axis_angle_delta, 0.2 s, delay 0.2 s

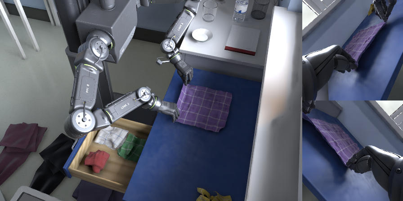R 414 -208 137, 26 7 -96, 93 23 27, 0, tips 12 40 103, 22 40 105, 3 43 106, -10 38 102, -23 40 92. L 414 7 137, 24 -13 -96, -85 45 -27, 0, tips 11 -38 105, 17 -44 106, 3 -40 106, -11 -38 103, -23 -40 91. Base. Camera 606 -992 1217, -23 60 -77, 95 32 -3

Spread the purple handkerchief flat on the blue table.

right position: 2.5 0.2 3.8; rotation: -0.32 0.95 -0.06 4.2; thumb: 0.3 1.7 -0.9; index: -0.6 -0.9 -0.4; middle: 0.1 -0.8 -0.4; ring: 0.0 0.0 0.0; little: 0.0 0.1 0.0
left position: 2.5 0.1 3.8; rotation: 0.43 0.86 0.29 4.7; thumb: 0.4 -2.4 -1.0; index: -0.1 1.6 -0.7; middle: 0.1 0.7 -0.4; ring: 0.0 0.0 0.0; little: 0.0 0.0 0.0
base: 0.0 0.0 0.0
